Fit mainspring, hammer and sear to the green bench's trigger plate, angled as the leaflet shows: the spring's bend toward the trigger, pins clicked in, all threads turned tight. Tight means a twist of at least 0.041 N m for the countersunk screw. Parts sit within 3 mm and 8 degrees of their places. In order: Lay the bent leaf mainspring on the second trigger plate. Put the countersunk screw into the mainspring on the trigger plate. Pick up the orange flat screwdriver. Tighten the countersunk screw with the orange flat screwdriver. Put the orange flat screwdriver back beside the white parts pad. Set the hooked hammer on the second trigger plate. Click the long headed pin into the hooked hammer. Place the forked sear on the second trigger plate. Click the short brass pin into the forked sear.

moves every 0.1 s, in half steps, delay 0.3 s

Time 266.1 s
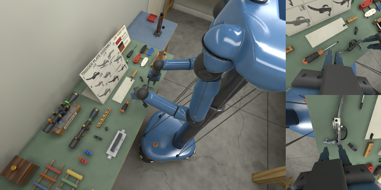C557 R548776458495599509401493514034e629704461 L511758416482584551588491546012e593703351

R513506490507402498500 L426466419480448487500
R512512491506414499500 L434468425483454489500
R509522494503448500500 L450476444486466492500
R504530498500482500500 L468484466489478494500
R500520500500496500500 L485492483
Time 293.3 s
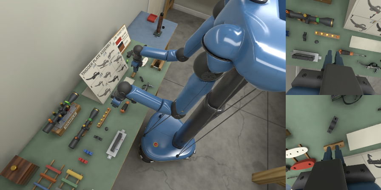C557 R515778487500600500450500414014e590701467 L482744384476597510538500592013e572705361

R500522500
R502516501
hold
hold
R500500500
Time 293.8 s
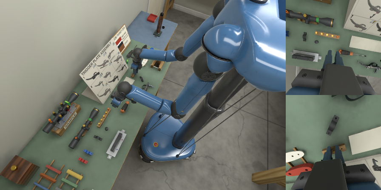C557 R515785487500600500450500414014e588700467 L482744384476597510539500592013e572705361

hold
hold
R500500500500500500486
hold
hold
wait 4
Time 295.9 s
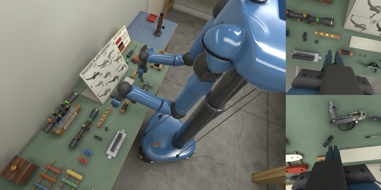C557 R526778469500600501469501405005e605704461 L482744384476597510539500592013e572705361

R535510444497480500500 L500500500
R520518467498490499500
R508524486498496499500
R501516496
hold
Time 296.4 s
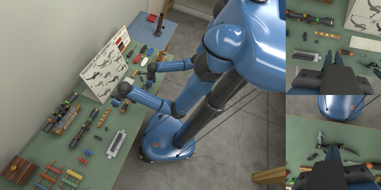C557 R541779447500600500495500400005e618705460 L482744384476597510539500592013e572705361

R500500500
hold
hold
hold
hold
R500504500
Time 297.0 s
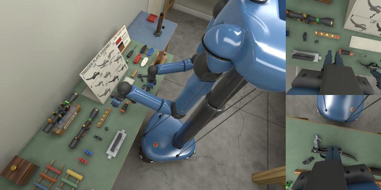C557 R542782445500600500497500400005e618705460 L482744384476597510539500592013e572705361

R500506500
R500504500
hold
hold
hold
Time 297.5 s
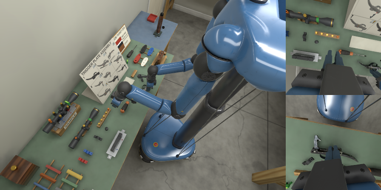C557 R542783445500600500497500400005e618705460 L482744384476597510539500592013e572705361

hold
R500500500
R500502500
R500504500
R500506500
R500506500
R500506500
R500506500
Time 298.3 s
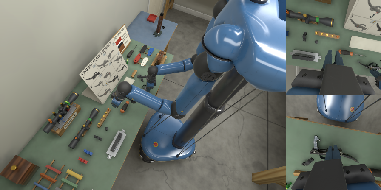C557 R542784445500600500497500400005e618705460 L482744384476597510539500592013e572705361

R500506500
hold
R500504500
hold
hold
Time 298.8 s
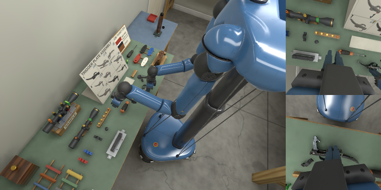C557 R542785445500600500497500400005e617705460 L482744384476597510539500592013e572705361

R500502500500500500510
R500500500500500500505
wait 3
R502498501
R502492501
R500486500500502500490
R498490499500510500500
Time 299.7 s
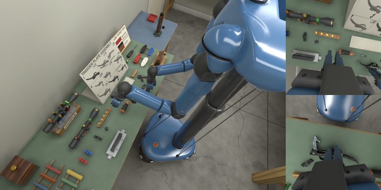C557 R542785445500600500497500400010e617705460 L482744384476597510539500592013e572705361

R498496499500518500500
R498498499500526500500
R500498497500528500500
R500500497501526498500
R500500497501524498500
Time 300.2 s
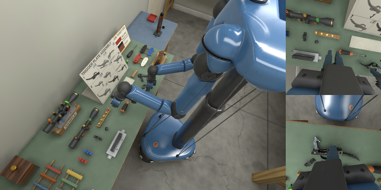C557 R542783445500600500487500401000e618705460 L482744384476597510539500592013e572705361

R500498500500514500500
R500498500
R500500500
hold
hold
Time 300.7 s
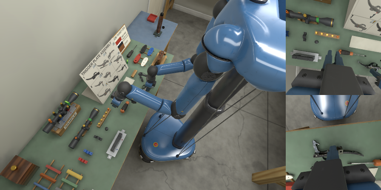C557 R541783445500600500468500405000e617705460 L482744384476597510539500592013e572705361

R500506500
R500510500
R500512500
R500510500
R502514501
R502516501
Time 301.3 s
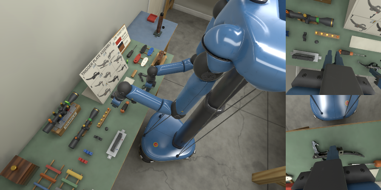C557 R541785444500600500468500405000e617705460 L482744384476597510539500592013e572705361

hold
hold
R502508501
hold
hold
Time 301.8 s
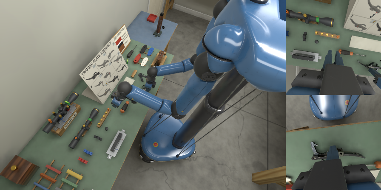C557 R541786444500600500468500405000e616705460 L482744384476597510539500592013e572705361

R502496501
R502482501500500500540
R499462502500500500540
R500446500500500500540
R501434498500500500540
R503430500500500500540
R500444500500500500534
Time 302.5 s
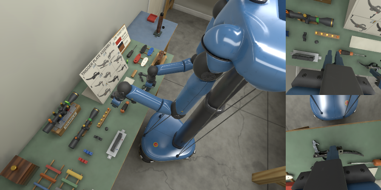C557 R541782445500600500468500405000e618705460 L482744384476597510539500592013e572705361

R500466500
R500484500
hold
hold
R500500500
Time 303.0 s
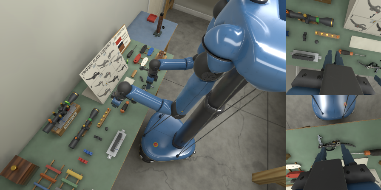C557 R542766444500600500468500405050e620705461 L482744384476597510539500592013e572705361

hold
hold
hold
hold
hold
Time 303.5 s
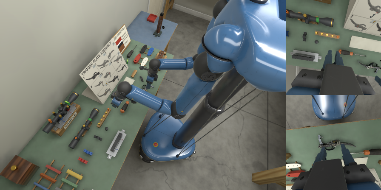C557 R541766444500600500468500405050e620705461 L482744384476597510539500592013e572705361

hold
hold
hold
hold
hold
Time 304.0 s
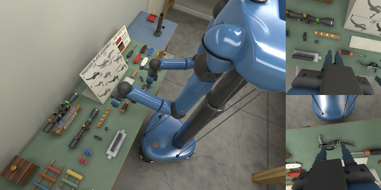C557 R541766444500600500468500405050e620705461 L482744384476597510539500592013e572705361

done
